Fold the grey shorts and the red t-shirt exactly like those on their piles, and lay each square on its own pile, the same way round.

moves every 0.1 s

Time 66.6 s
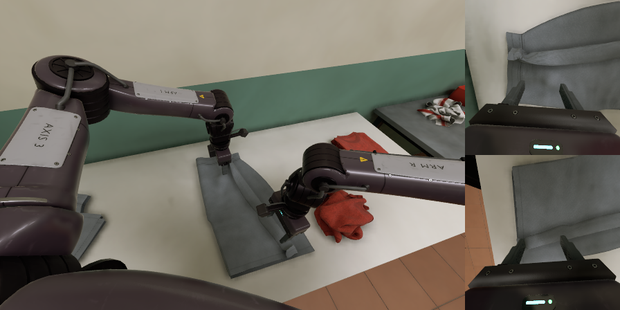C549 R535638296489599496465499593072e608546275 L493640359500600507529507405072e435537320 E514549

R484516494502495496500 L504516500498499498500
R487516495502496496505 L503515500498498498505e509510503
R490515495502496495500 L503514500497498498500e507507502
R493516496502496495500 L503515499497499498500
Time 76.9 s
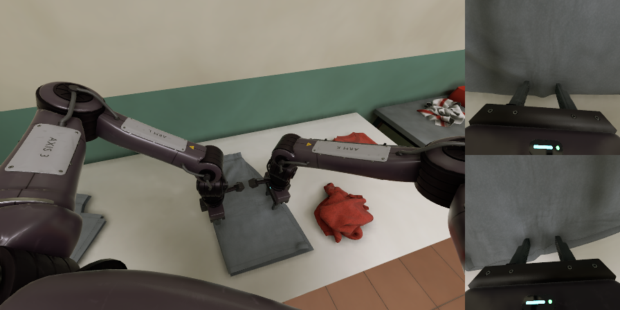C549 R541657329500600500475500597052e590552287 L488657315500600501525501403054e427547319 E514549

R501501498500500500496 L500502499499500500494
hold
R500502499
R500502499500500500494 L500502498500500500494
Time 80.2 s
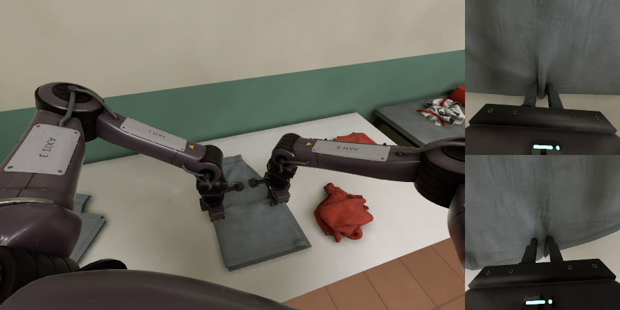C549 R540657329500600500475500597022e590552287 L488657315500600501525501403018e426547319 E514549

hold
hold
R501502499500500500491 L499503499500500500491
R501502499500500500491 L499503499500500500491
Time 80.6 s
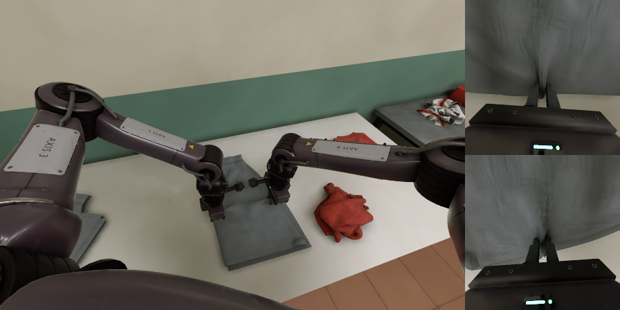C549 R540657329500600500475500597010e590552287 L488657315500600501525500403012e426547319 E514549

R501503499500500500495 L499503499500500500494
R501503499500500500495 L499503499500500500494
R501502499500500500495 L499503499500500500495
L499503499500500501495
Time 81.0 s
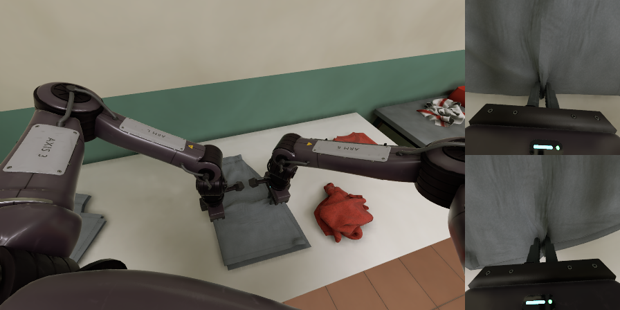C549 R540657329499600500475500597008e590552287 L488657315501600501525501403011e426547319 E514549

L499503499500500501495
hold
hold
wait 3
R501498498 L499499499
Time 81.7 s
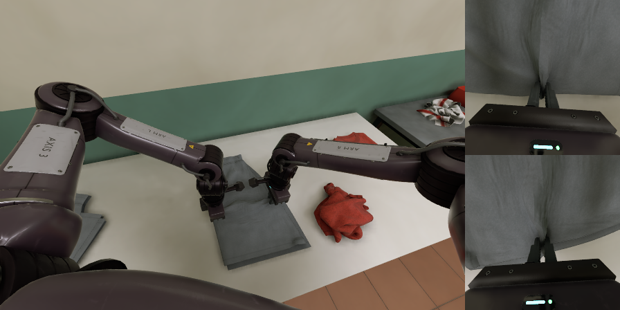C549 R540657329499600500475500597008e590552287 L488657315500600501525501403010e426547319 E514549

R501493498 L499494499
R500488499 L500489499
R500484499 L500484499
R500482498 L500482498
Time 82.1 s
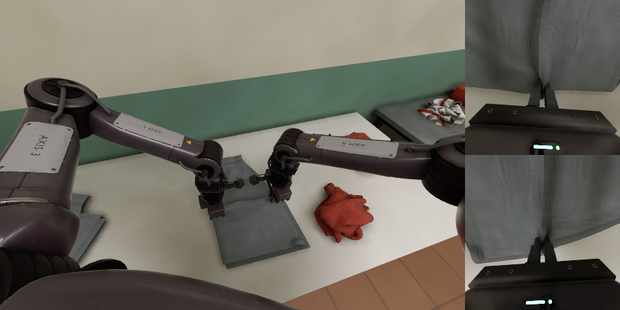C549 R540652328500600500475500597007e591550286 L488652315500600501525501403008e425545318 E514549

R500480498 L500481498
R500480499 L501480499
R500480499 L500480499499500500500
R500480499500500499500 L500480499e497488497
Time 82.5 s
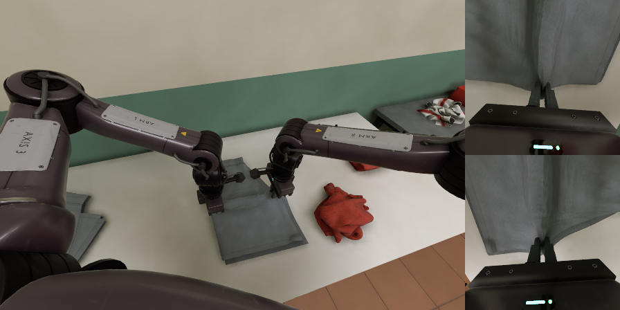C549 R540643328500600500475500597007e593545285 L488643315500600500525500403008e422541317 E514549

R500481499 L500481499e500488498
R500482498 L500482499
R500483498e499485499 L501484499500499500500
R500486499e498485499 L500487498
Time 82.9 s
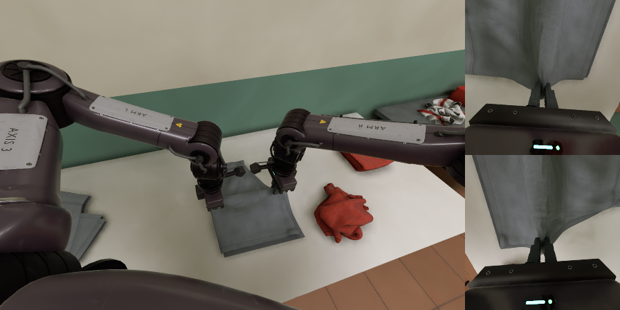C549 R540637328501600500475500597007e593540285 L488637315500600500525500403008e421536316 E514549

R500489499e498487499 L500488499
R501494498e497492500 L500493499
R500497499
hold
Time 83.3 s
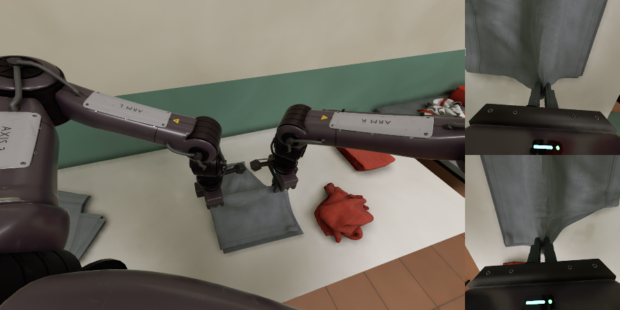C549 R540634328501600500475500597007e592536284 L488634315500600500525500403008e420535315 E514549

hold
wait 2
R501499498
R502499498
hold
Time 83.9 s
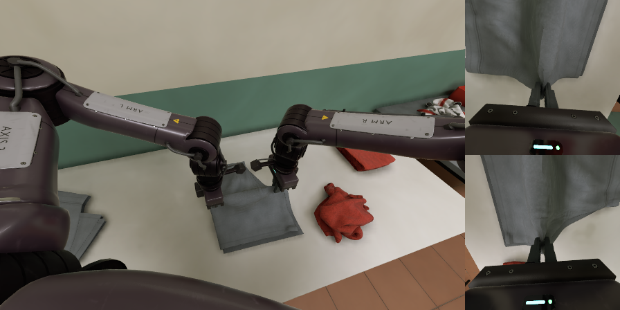C549 R540634328501600500475500597007e593536284 L488634315500600500525500403008e421535315 E514549

hold
hold
R500496499 L500496499
R500492499501500500500 L500492499
R500490499 L501489499501501500500
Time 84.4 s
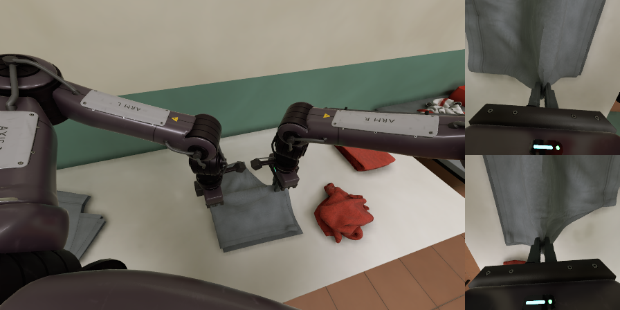C549 R540632328501600500475500597007e593535284 L488632315500600500525500403008e420534315 E514549

R500489499 L501489498
R500488499501500501500 L500488498
R500488499 L500487499501500501500
R501487499501501500500 L500486500e502488498
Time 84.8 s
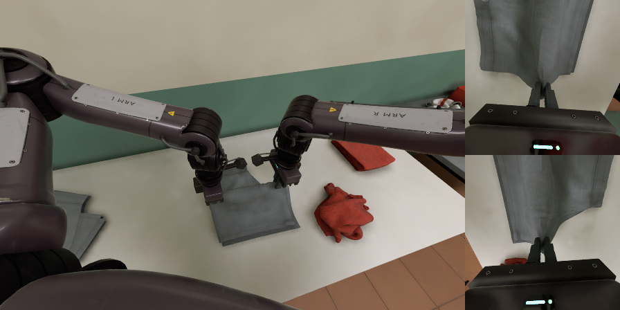C549 R540627328500600501475499597007e594533283 L488627315499600501525501403008e420532314 E514549

R500485499e498487498 L500486499501501500500e501485496
R500484499501500500500e497483497 L500485499e501483495
R500484499501500500500e498486496 L500484499501501500500e501487496
R500484499501501501500e500490497 L500483500e500489495
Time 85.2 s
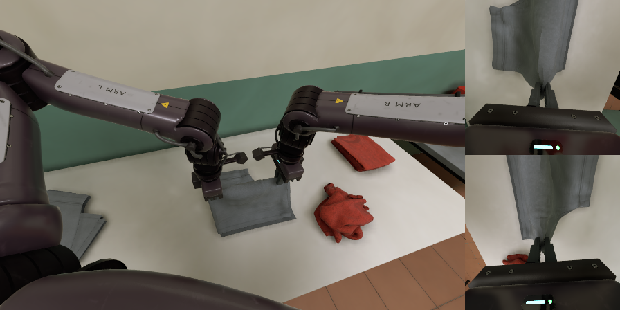C549 R540620328500600503476497597007e594527281 L488620315500600502523502403008e420525312 E514549

R500483500501501501500 L500483500501500500500e500486494
R500482500 L500482500502500501500e502481493
R500482499502500500500e498487496 L499481500502501501500e501484493
R500481499502501500500e497483494 L499481500e498489494
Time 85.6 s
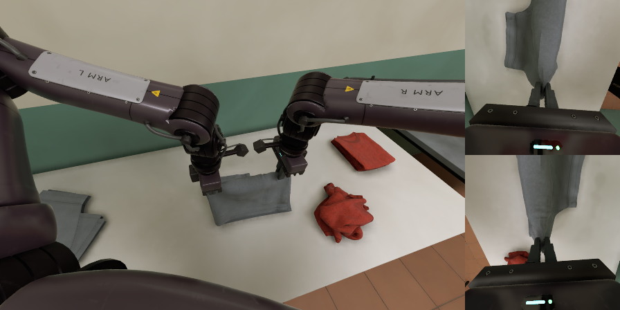C549 R540614329499600504477496597007e594522279 L487614316499600504523505403008e419518308 E514549

R500480499e497485494 L499481500501501500500e498491494
R499480499501500501500 L499480501e499487492
R499480500502500501500 L500480502501501500500e501483490
R500480500502501500500 L500480502502501501500e501485491
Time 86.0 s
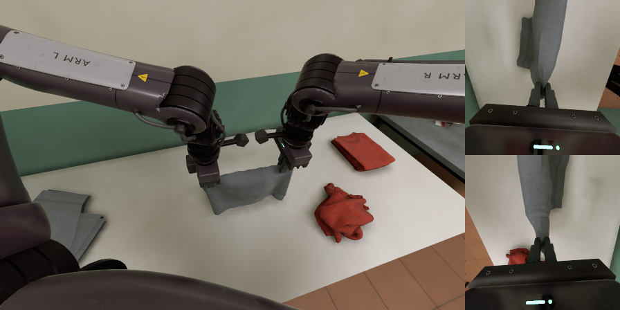C549 R540604329498600507478493597007e594516276 L487604317499600506521506402008e418512305 E514549

R500479499501501500500e496487494 L499479501e499489492
R499479499501501500500e495482492 L499478501501501500500e499486490
R499479499502501500500e496485493 L499479502502501500500e500483487
R499479499502502501500e499490494 L498479502503502500500e500486488
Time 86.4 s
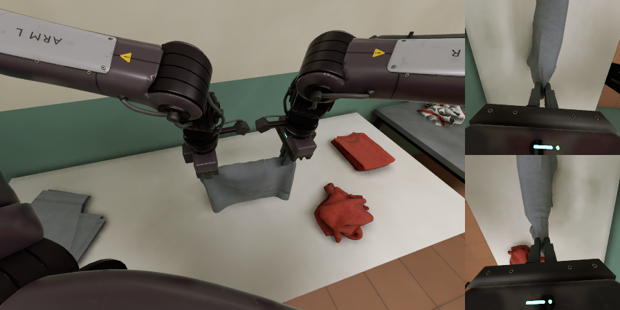C549 R539595329498600509480491598007e593510273 L486595318499600509520509402008e417506300 E514549

R499478499503504501500e499491493 L498478503503504501500e498490491
R498476499504506500500e497487491 L497476507503506501500e497492490
R496476498504507500500e494483489 L495475510504507501500e496489486
R494475498504507501500e495485490 L492475512505507500500e495486482
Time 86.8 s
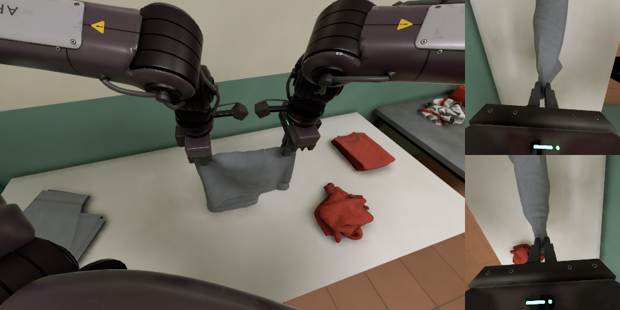C549 R538585329499599514489486598007e592504268 L484585322499599514511514402008e415501294 E514549

R493477497504507501500 L491477513505507500500e495489484
R493480497505507500500 L492480514505507501500
R494484498505508500500e494490494 L492484515504507501500
R494489498504509500500e491488494 L493489514504508500500
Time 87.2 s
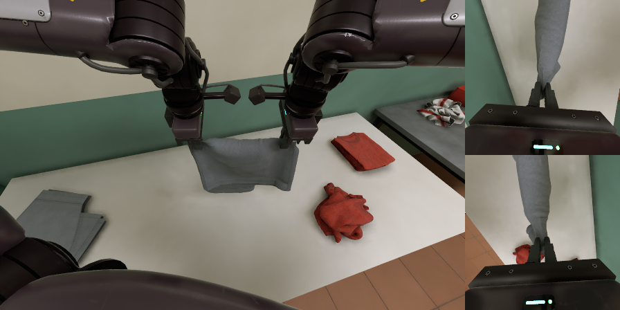C549 R535578329500598520498480598007e590499265 L481578328500598520501520402008e412498288 E514549

R493493498504509500500e490491497 L493493513505509500500
R491495498504509500500 L493494513505509500500e490508500
R491495497504509500500 L493494513504509499500
R492495497504509499500 L493495513504509499500
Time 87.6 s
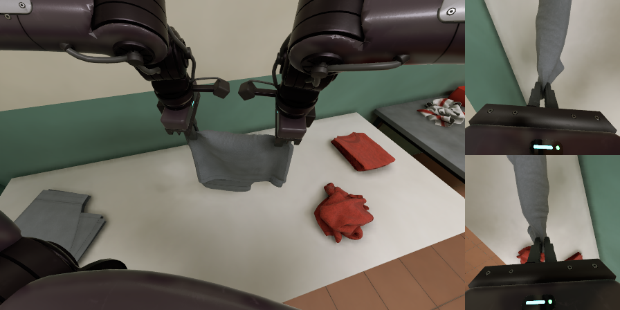C549 R531575328504596526513474596007e587496264 L477575335505597526487526404008e407501287 E514549

R491495498504509499500 L494495512504509499500
R490496497503509499500e486495502 L494496512504509500500
R491497497503508500500e485493500 L494497512504508500500
R491497497503508500500e485493499 L494497511503507499500
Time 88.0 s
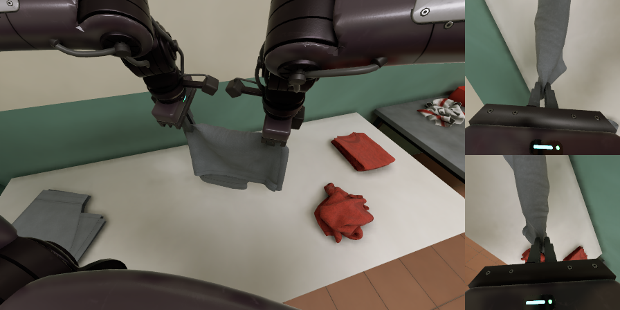C549 R527574328509595530525469592007e581494264 L475574341509595530475531408008e403504286 E514549

R492497497503507499500e485494500 L495497511503507499500
R491497497503507499500e485496501 L495497511503507500500
R491498497503507500500e487497502 L496497510503507500500e494509503
R492499497503506500500e487497501 L496498509503506499500e493512504
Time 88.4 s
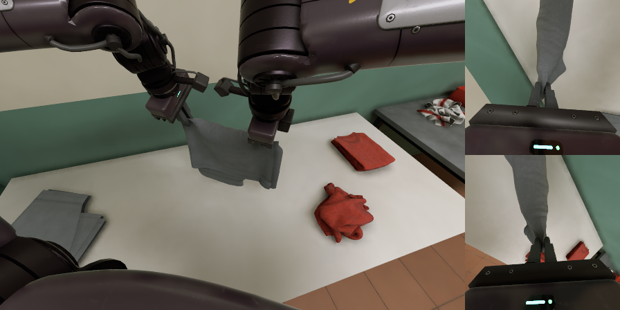C549 R522574327513594533534465587007e575492264 L472574347513594532466535413008e400507286 E514549

R493499498502505500500e486496500 L496498508503505499500e494510503
R494499497502505500500e486496499 L496498507503505500500e496507502
R495499497502505500500e487496498 L497499506502505500500
R497499498 L499499503
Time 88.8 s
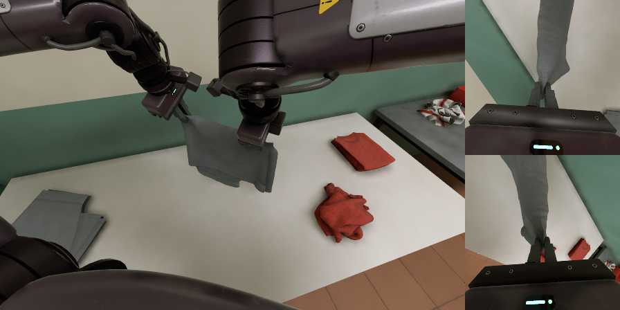C549 R520574327516593534540462584007e570489263 L470574350516593534460538416008e398511286 E514549

hold
hold
hold
hold
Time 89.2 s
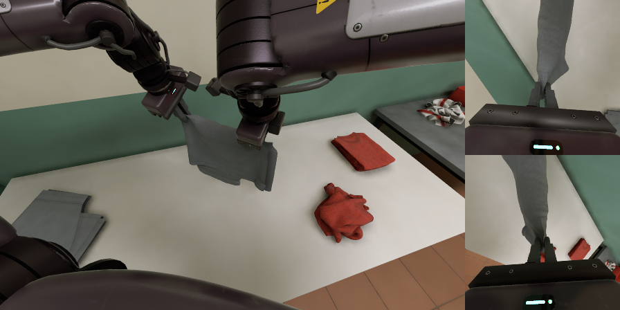C549 R519574327515593534540463584007e569489263 L470574350516593534460538416008e397511286 E514549

hold
L501498498
hold
L502498498
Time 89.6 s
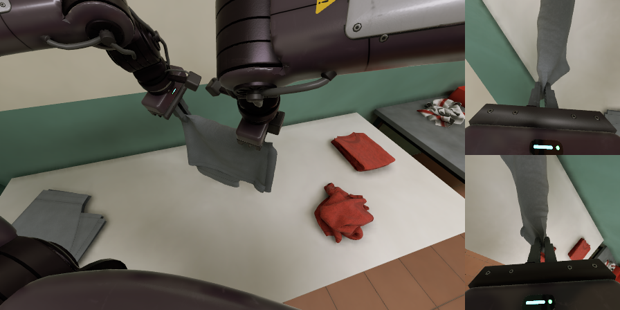C549 R519574327515593534540463584007e569489263 L471573350516593534460538416008e398511286 E514549

hold
hold
hold
hold
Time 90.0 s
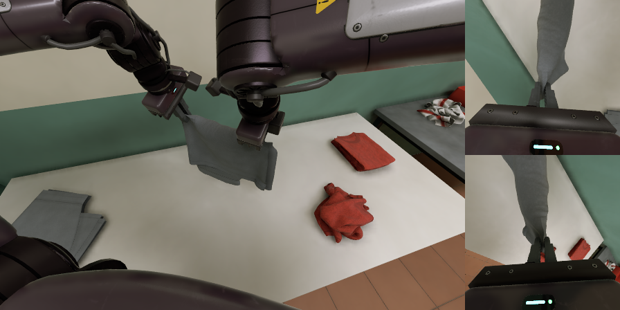C549 R519574327515593534540463584007e569489263 L471573350516593534460538416008e398511286 E514549

hold
hold
hold
hold
hold
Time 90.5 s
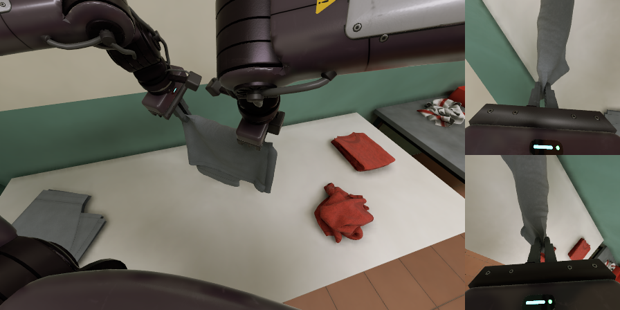C549 R519574327515593534540463584007e569489263 L471573350516593534460538416008e398511286 E514549

hold
hold
hold
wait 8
B499502506
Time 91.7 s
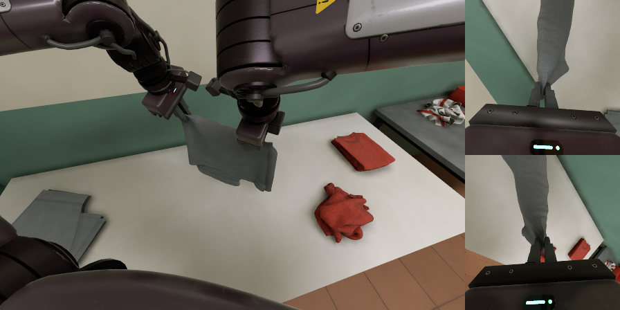C549 R519574327515593534540463584007e569489263 L471573350516593534460538416008e398511286 E514549

B498507516
B497512529
B495517541
B493521552
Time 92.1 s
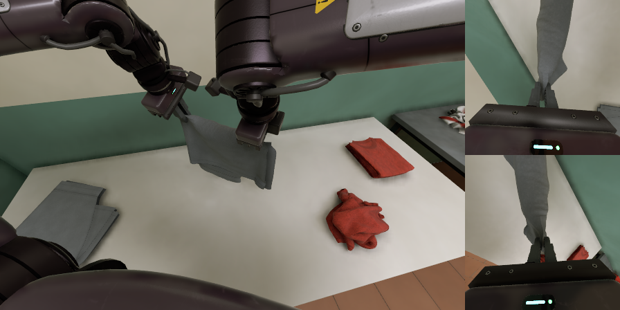C549 R519574327515593534540463584007e568489263 L470573350516593534460537416008e396511286 E514549

B491525560
B490527567
B490529572
B490529575
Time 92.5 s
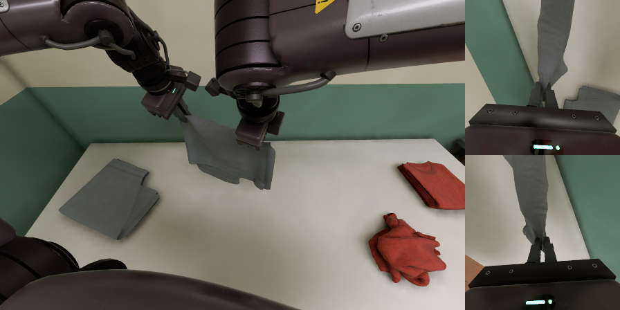C549 R519574327515593534540463584007e569489263 L470573350516593534460538416008e397511285 E514549

B489530575
R502499498 B489529573
B490528570
B492525564
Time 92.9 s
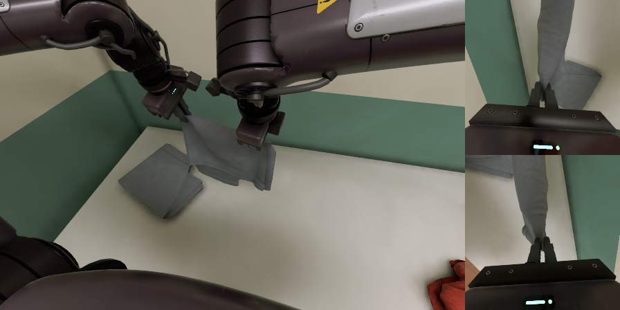C549 R520574327516593534540463584007e570489263 L471573350516593534460538416008e398511285 E514549

B493522555
B494518546
B495514535
B497509523
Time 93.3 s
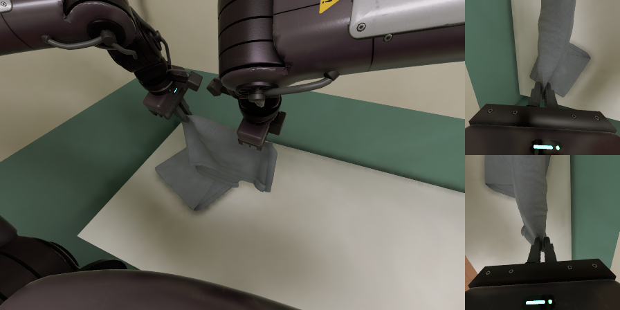C549 R520574327516593534540462584007e571489263 L471573350516593534460538417008e399511286 E514549

B499504510
hold
hold
B500500500
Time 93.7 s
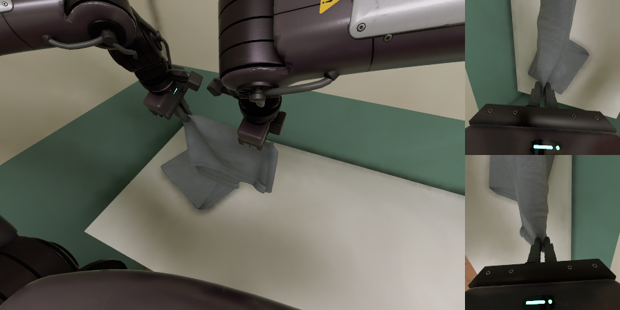C549 R520574327515593534540463584007e570489263 L471573350516593534460538417008e398511286 E514549

hold
hold
hold
hold
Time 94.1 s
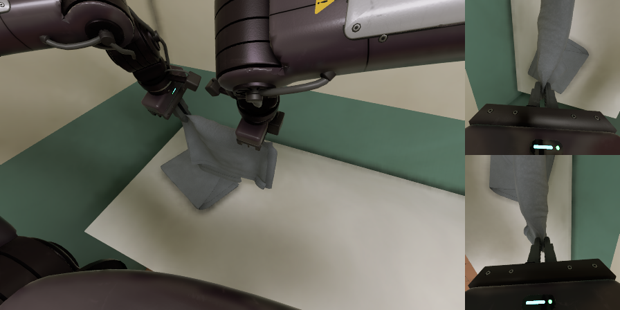C549 R519574327516593534540462584007e570489263 L471573350516593534460538416008e398511286 E514549

hold
hold
hold
hold
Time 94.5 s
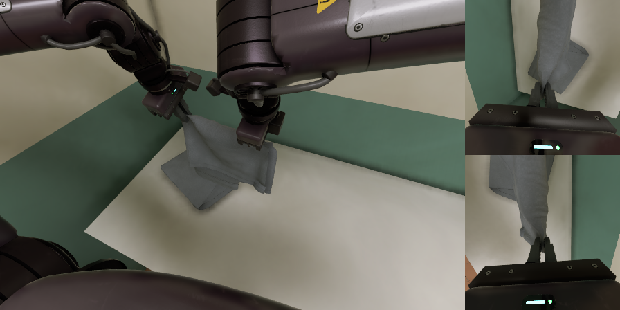C549 R519574327515593534540463584007e569489263 L471573350516593534460538416008e397511286 E514549

hold
hold
hold
hold
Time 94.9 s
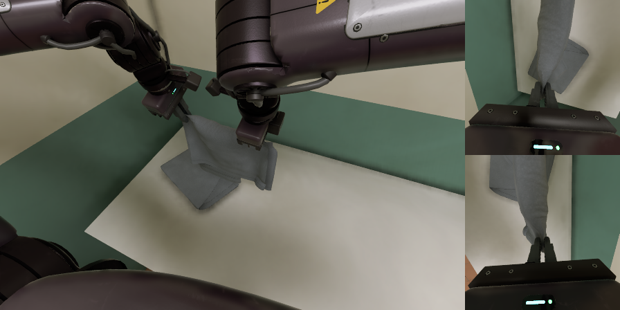C549 R519574327515593534540463584007e569489263 L471573350516593534460538416008e398511286 E514549

hold
hold
hold
hold
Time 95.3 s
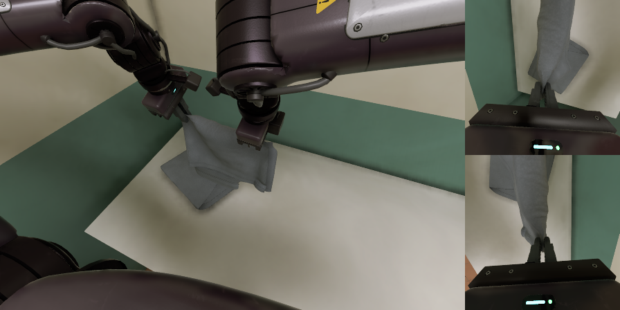C549 R519574327515593534540463584007e569489263 L471573350516593534460538416008e398511286 E514549

hold
hold
hold
hold
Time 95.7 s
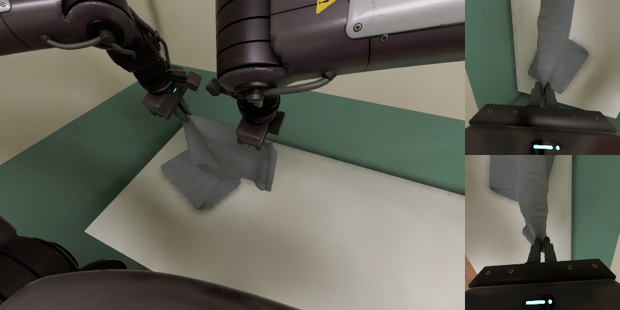C549 R519574327515593534540463584007e569489263 L471573350516593534460538416008e398511286 E514549

hold
hold
hold
hold
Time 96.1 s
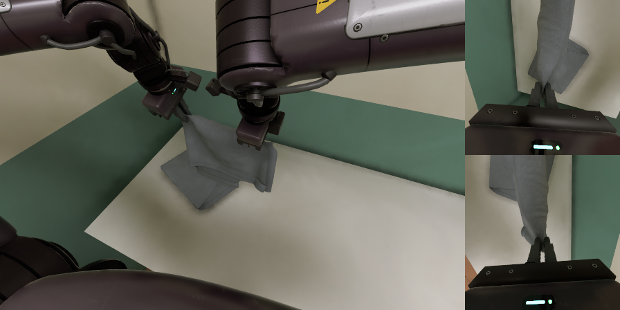C549 R519574327515593534540463584007e569489263 L471573350516593534460538416008e398511286 E514549

hold
hold
hold
hold
